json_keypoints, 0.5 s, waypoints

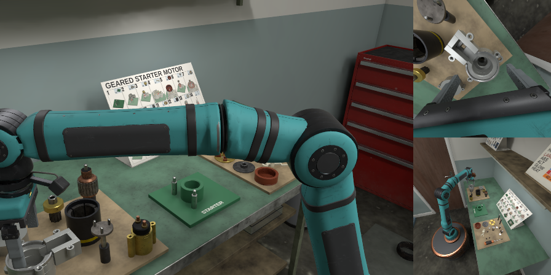R 615 480 142, 0 0 -100, -74 67 0, 105. Base. Camera 8 739 654, 52 -73 -44, -80 -59 4
{"arm": {"points": [614.9, 480.5, 261.7, 661.7, 438.5, 141.9, 568.9, 522.2, 141.5]}, "base": [0.0, 0.0, 0.000]}

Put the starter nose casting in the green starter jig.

{"arm": {"points": [614.7, 480.8, 213.6, 660.5, 439.1, 93.3, 567.7, 522.8, 93.9]}, "base": [0.0, -0.2, 0.000]}
